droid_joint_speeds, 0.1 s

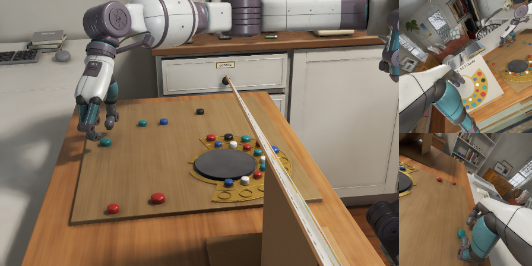R joints 124 19 -79 59 99 -64 -28, 954 38 34, 0 1 -100, 43 90 0, 22, tips 24 29 133, 25 87 135, 9 55 93. L joints 42 87 45 115 94 -103 24, 508 527 321, 0 0 -100, -100 0 0, 119, tips 21 14 152, 30 -130 154, 6 -130 154. Torso joints 266. Base. Camera 859 1009 479, -11 -90 -43, -99 13 -2

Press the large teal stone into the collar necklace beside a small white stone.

[0.00, 0.00, 0.00, 0.00, 0.00, 0.00, 0.00, 0.82, 0.000, 0.000, 0.000, 0.000, 0.000, 0.000, 0.000, 0.000, 0.000, 0.00, 0.00, 0.00, 0.00, 0.00, 0.00, 0.00, 0.00, 0.000, 0.000, 0.000, 0.000, 0.000, 0.000, 0.000, 0.000, 0.000, 0.000, 0.000, 0.000, 0.00]
